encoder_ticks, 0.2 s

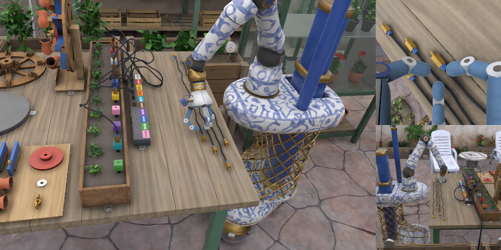R joints -43 31 -36 131 77 55 30, 376 215 32, -7 58 -81, 10 -80 -59, 25, tips 0 -21 133, 18 10 133, -18 10 133. Torso joints 491. Base. Camera 698 1093 805, -22 -75 -63, -97 21 9
1553,2398,1637,3539,2920,2679,2391,25,0,-21,133,18,10,133,-18,10,133,491,0,0,2048

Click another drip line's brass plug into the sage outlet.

1557,2402,1642,3544,2933,2678,2383,26,0,-20,132,18,10,132,-18,11,133,491,0,0,2048
